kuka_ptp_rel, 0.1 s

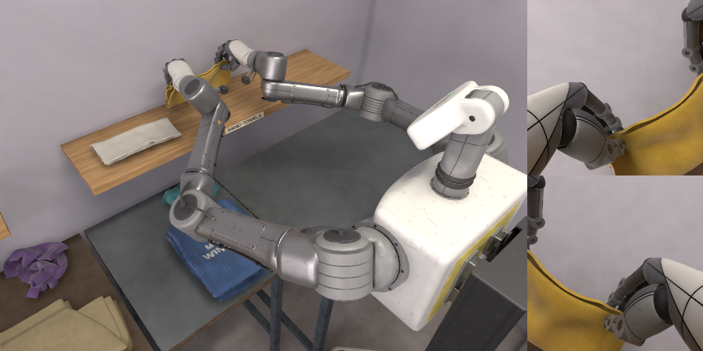R joints 73 32 -56 73 4 -47 71, 922 -75 491, 70 8 -71, 71 8 70, 2, tips 18 46 132, 25 64 136, 6 65 137, -11 57 131. L joints 66 29 -42 75 4 -48 57, 916 99 492, 70 -9 -71, -71 9 -70, 1, tips 18 -47 132, 25 -64 136, 7 -63 136, -11 -56 132. Torso joints 813. Base. Camera -148 616 1139, 57 -47 -67, -63 -78 0

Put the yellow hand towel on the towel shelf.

R: PTP_REL {A1 -0.61, A2 -0.01, A3 -0.39, A4 0.18, A5 -0.37, A6 0.04, A7 0.48}
R: GRIP(0.0)
L: PTP_REL {A1 -0.78, A2 0.41, A3 -0.77, A4 0.54, A5 -0.39, A6 0.08, A7 0.98}
L: GRIP(0.0)
SET_torso({t1 2.1})
